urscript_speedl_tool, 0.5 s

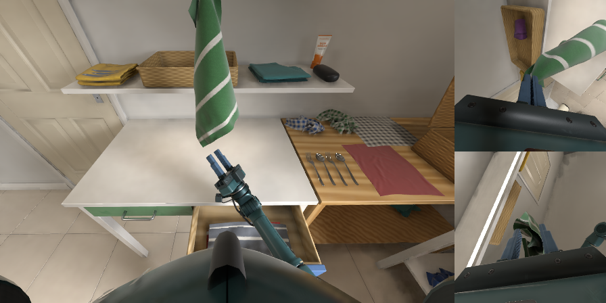R -43 375 381, -58 -63 52, -47 -27 -84, 36. L -28 -30 435, -33 64 70, -20 67 -71, 2. Base. Head 0 43. Camera 1403, 0 68 73, 100 0 0

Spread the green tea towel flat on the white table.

speedl(in_tool([0.000, 0.002, 0.005, 0.00, -0.01, 0.01]), a=5) # right
rq_move(172) # right
speedl(in_tool([0.000, 0.000, 0.000, 0.00, 0.00, 0.00]), a=5) # left
rq_move(255) # left
set_base([0.000, 0.000, 0.000])
set_head([0.00, 0.00])
